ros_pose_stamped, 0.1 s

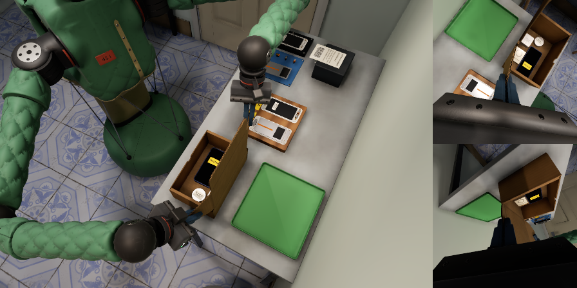R 838 -170 164, 1 69 -72, -100 2 0, 2. L 731 124 180, 29 -33 -90, -76 -66 0, 2. Base. Camera 1064 -232 996, -37 26 -89, 66 75 -6
right_pose: {position: {x: 0.8382, y: -0.1696, z: 0.1639}, orientation: {x: -0.650, y: 0.661, z: 0.262, w: 0.267}}
right_gripper: {position: 0.0022}
left_pose: {position: {x: 0.7312, y: 0.1243, z: 0.1804}, orientation: {x: 0.886, y: -0.404, z: 0.206, w: 0.094}}
left_gripper: {position: 0.0022}
base: {forward: 0.0000, left: 0.0000, turn_left: 0.000}

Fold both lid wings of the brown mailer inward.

right_pose: {position: {x: 0.8293, y: -0.1694, z: 0.1634}, orientation: {x: -0.595, y: 0.711, z: 0.240, w: 0.287}}
right_gripper: {position: 0.0002}
left_pose: {position: {x: 0.7256, y: 0.1182, z: 0.1801}, orientation: {x: 0.916, y: -0.332, z: 0.213, w: 0.077}}
left_gripper: {position: 0.0000}
